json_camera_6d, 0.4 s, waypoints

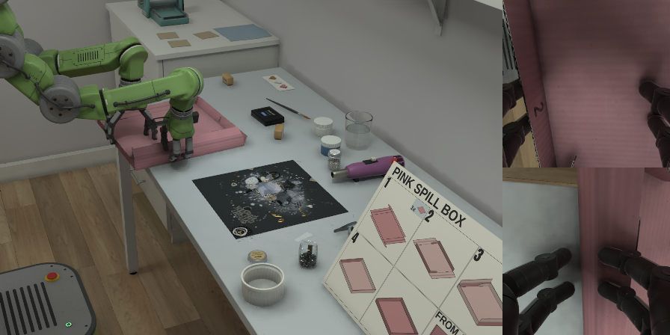R -213 -47 1893, -19 65 73, -44 -72 53, 23, tips 18 -20 147, 18 19 146, -18 19 146, -18 -20 146. L -361 -94 2018, -9 89 44, 90 -11 41, 97, tips 18 55 147, 18 -58 147, -18 -55 147, -18 70 146. Base. Camera 1651, 1 -88 -48
{"right": {"position": [-0.213, -0.047, 1.893], "rotation": [-0.879, 0.222, -0.422, -0.439, -0.724, 0.532], "gripper": 0.023, "thumb": [0.018, -0.020, 0.147], "index": [0.018, 0.019, 0.146], "middle": [-0.018, 0.019, 0.146], "ring": [-0.018, -0.020, 0.146]}, "left": {"position": [-0.361, -0.094, 2.018], "rotation": [-0.417, -0.436, 0.797, 0.904, -0.109, 0.413], "gripper": 0.097, "thumb": [0.018, 0.055, 0.147], "index": [0.018, -0.058, 0.147], "middle": [-0.018, -0.055, 0.147], "ring": [-0.018, 0.070, 0.146]}, "base": [0.000, 0.000, 0.000]}

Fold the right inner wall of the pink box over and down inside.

{"right": {"position": [-0.210, -0.041, 1.890], "rotation": [-0.879, 0.218, -0.423, -0.437, -0.723, 0.535], "gripper": 0.033, "thumb": [0.018, -0.020, 0.146], "index": [0.018, 0.028, 0.148], "middle": [-0.018, 0.027, 0.148], "ring": [-0.018, -0.020, 0.146]}, "left": {"position": [-0.364, -0.086, 2.023], "rotation": [-0.416, -0.437, 0.797, 0.898, -0.063, 0.435], "gripper": 0.082, "thumb": [0.018, 0.048, 0.148], "index": [0.018, -0.048, 0.148], "middle": [-0.018, -0.046, 0.148], "ring": [-0.018, 0.056, 0.150]}, "base": [0.000, 0.000, 0.000]}
